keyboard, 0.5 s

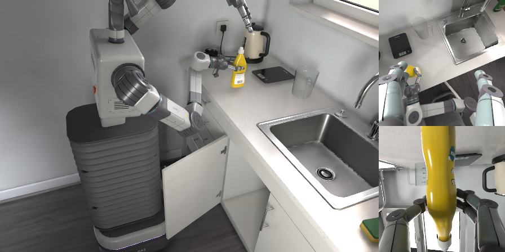R 278 674 1440, 95 21 24, -24 1 97, 42, tips 0 -29 145, 12 31 147, -12 30 146. L 255 385 1242, 51 86 -2, -8 2 -100, 126, tips 0 75 145, 12 -74 147, -12 -74 147. Camera 1736, 1 60 80, 100 -1 0

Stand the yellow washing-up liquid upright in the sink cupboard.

R> a95 r19 s51 e3 x15 L> a1
